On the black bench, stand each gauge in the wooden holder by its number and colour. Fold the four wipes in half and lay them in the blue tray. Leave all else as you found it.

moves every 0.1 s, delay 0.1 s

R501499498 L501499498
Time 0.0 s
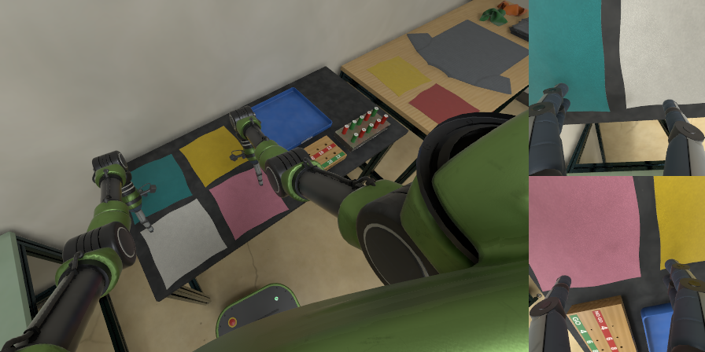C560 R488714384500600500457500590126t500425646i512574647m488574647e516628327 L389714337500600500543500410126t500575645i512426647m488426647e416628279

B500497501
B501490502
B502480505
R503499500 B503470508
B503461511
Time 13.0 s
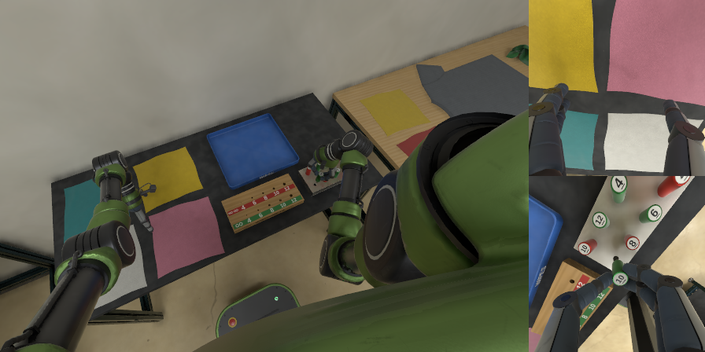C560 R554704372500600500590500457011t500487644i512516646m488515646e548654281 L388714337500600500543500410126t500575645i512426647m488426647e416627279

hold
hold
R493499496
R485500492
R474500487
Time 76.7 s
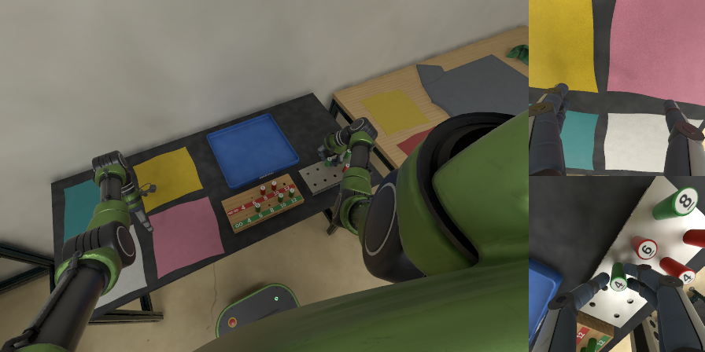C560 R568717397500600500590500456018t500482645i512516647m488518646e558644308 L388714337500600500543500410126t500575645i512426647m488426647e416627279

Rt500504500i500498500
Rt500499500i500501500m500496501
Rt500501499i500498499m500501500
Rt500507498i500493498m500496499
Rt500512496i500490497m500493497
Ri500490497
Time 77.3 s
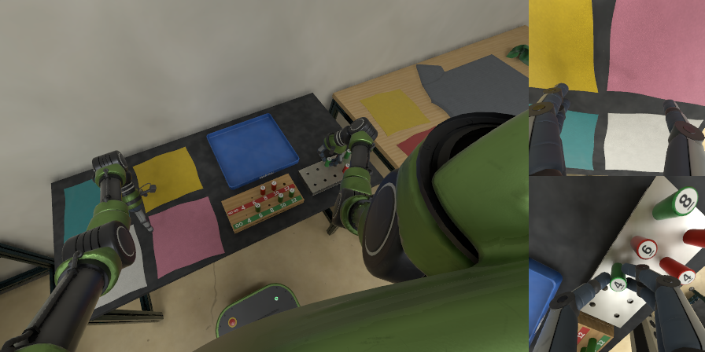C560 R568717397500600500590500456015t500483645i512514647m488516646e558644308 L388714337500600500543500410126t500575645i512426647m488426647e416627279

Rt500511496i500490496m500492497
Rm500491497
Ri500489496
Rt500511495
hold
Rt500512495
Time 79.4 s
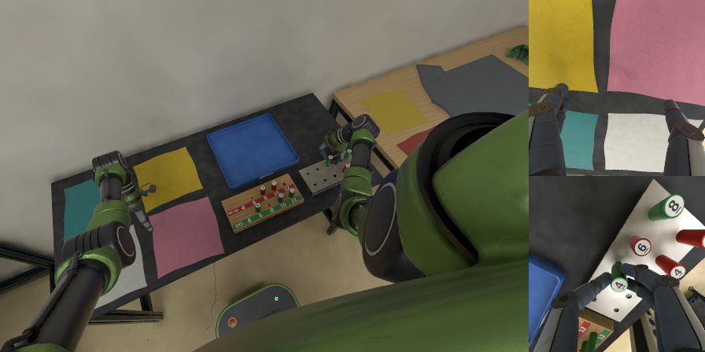C560 R569713397500600500590500456012t500485645i512513646m488515646e557645307 L388714337500600500543500410126t500575645i512426647m488426647e416627279

R500469499
R498468497
R490472493
R480478485
R467486477
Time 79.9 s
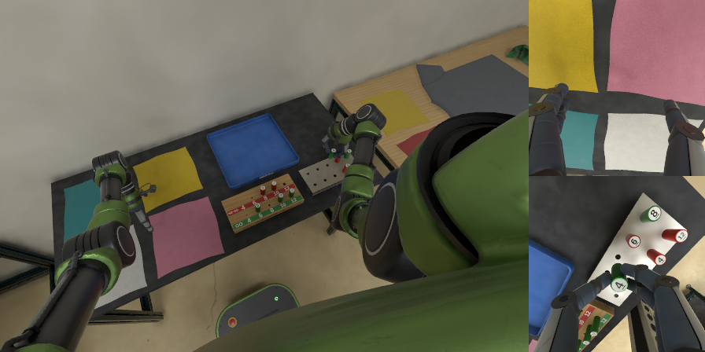C560 R568700396500600500590500456012t500485645i512513646m488515646e557645306 L388714337500600500543500410126t500575645i512426647m488426647e416627279

R459492472
R454497469
R452499468499500499500
R452499467t500512495m500489495
R453499467
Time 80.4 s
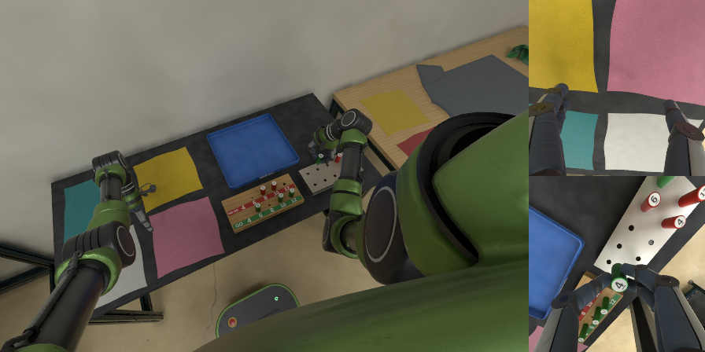C560 R552697386500600500590500456012t500485645i512513646m488515646e550651293 L388714337500600500543500410126t500575645i512426647m488426647e416627279

R453499467
R453499468
R453499468
R453499468500500500500
R454500467
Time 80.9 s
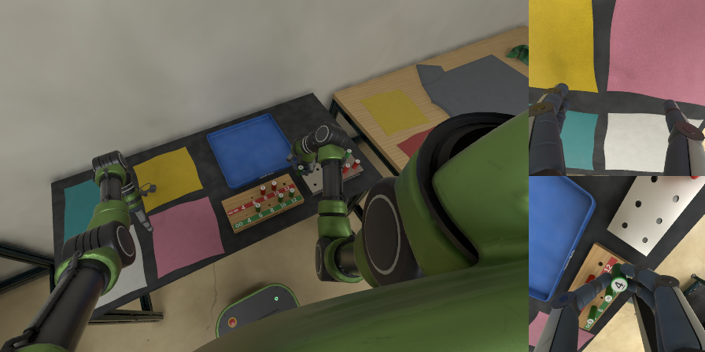C560 R531697372501600500590499456012t500485645i512513646m488515646e544654279 L388714337500600500543500410126t500575645i512426647m488426647e416627279

R453499467
R454499468500500500500
R453499468
R454499468
R454500468500500500500
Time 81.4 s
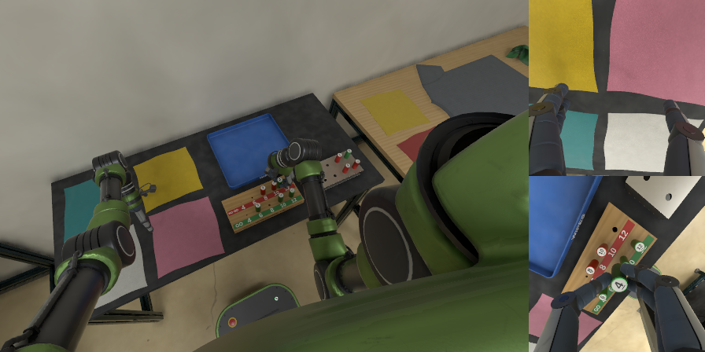C560 R511697359502600499590498456012t500485645i512513646m488515646e544655268 L388714337500600500543500410126t500575645i512426647m488426647e416627279

R454499468t500514494i500487495m500488495
R453499467499500500500t500514495
R453499468
R455501469
R467510476500500500500
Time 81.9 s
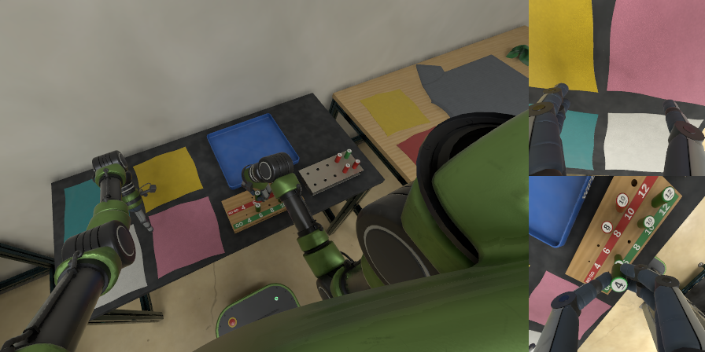C560 R491697345503600499590497456011t500485645i512513646m488515646e547655263 L388714337500600500543500410126t500575645i512426647m488426647e416627280

R480519484
R491527493
R497529497
R500527499
R501523499
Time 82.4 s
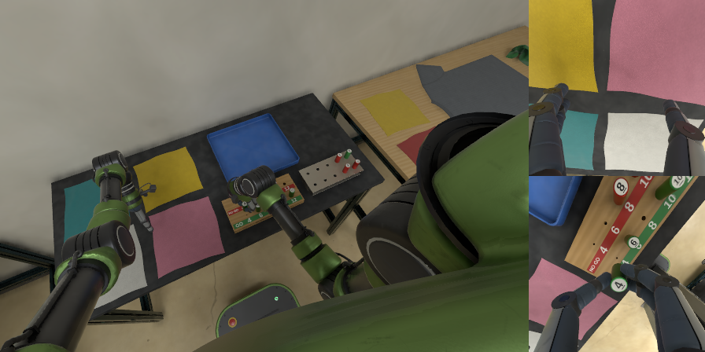C560 R481705339504600499590496456011t500485645i512513646m488515646e548654263 L388714337500600500543500410126t500575645i512426647m488426647e416627280

R501517499
R501512499
hold
hold
hold
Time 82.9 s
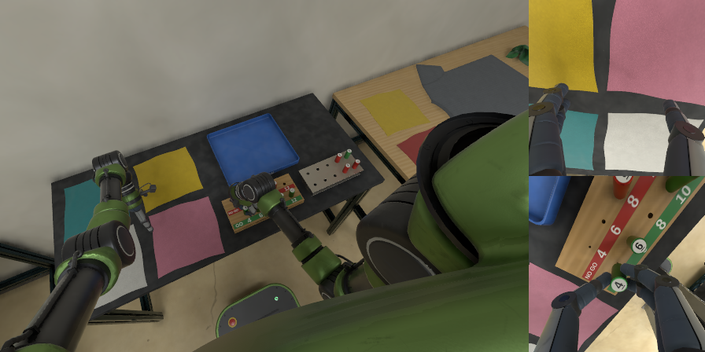C560 R482712339503600499590496456011t500485645i512513646m488515646e548654263 L388714337500600500543500410126t500575645i512426647m488426647e416627280

hold
hold
hold
R501500500
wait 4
R500500498501500501500
R500501498502500501500
R500501498502500501500
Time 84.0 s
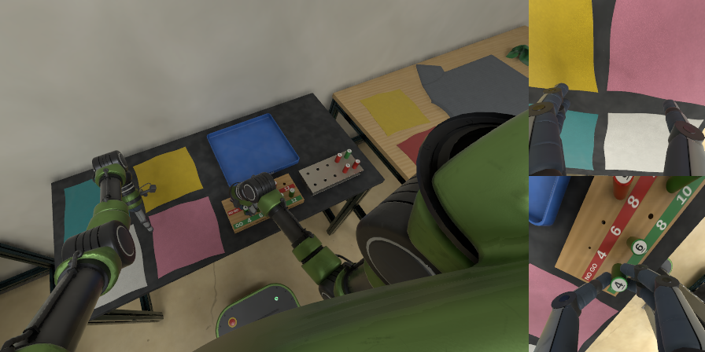C560 R482712339503600499590497456011t500485645i512513646m488515646e548654263 L388714337500600500543500410126t500575645i512426647m488426647e416627280

R501500498502500501500
hold
hold
hold
R500501499
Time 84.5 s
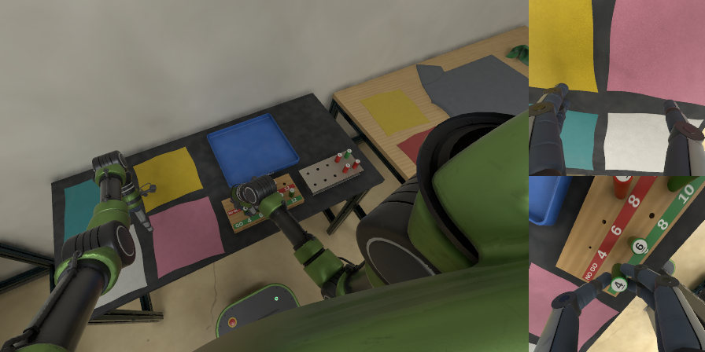C560 R482713339502600501590499456011t500485645i512513646m488515646e549654261 L388714337500600500543500410126t500575645i512426647m488426647e416627280

R500502499
R500503500
R501502500
R501502500
R501502499
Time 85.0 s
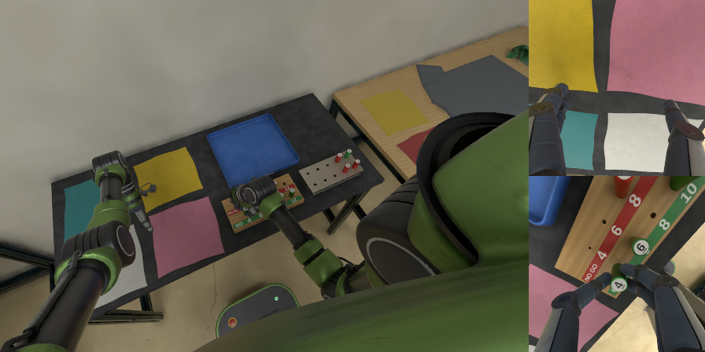C560 R482714339502600501590499456011t500485645i512513646m488515646e549654261 L388714337500600500543500410126t500575645i512426647m488426647e416627280

hold
hold
hold
R500502499
R500503499
R500505499
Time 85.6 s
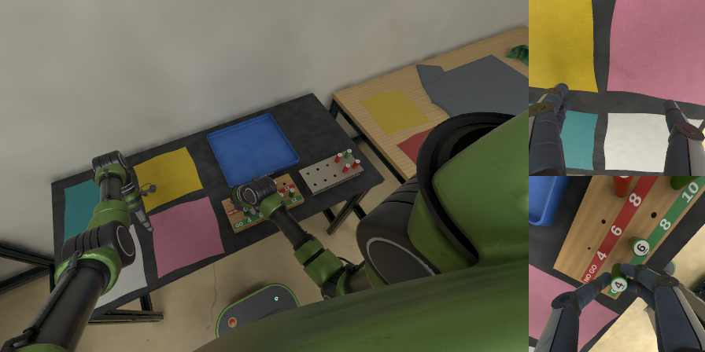C560 R482715339502600501590499456011t500485645i512513646m488515646e549654261 L388714337500600500543500410126t500575645i512426647m488426647e416627280

R501505499
R501505499
R501504499
R500504499
R500504499
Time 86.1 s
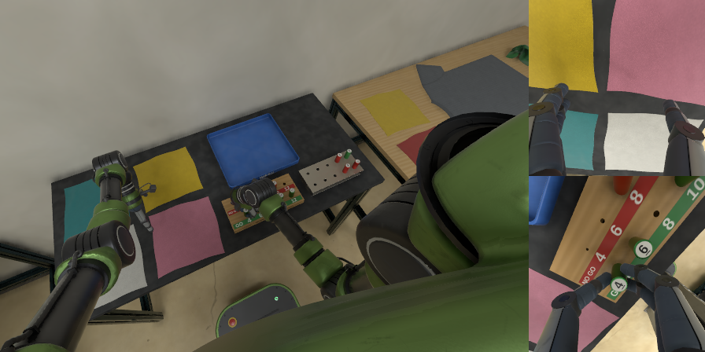C560 R482717339502600501590499456011t500485645i512513646m488515646e549654261 L388714337500600500543500410126t500575645i512426647m488426647e416627280

R500503499
hold
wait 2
Rt500507498i500493498m500494498
Rt500501500i500499500m500499500
Rt500499500i500501500m500502500
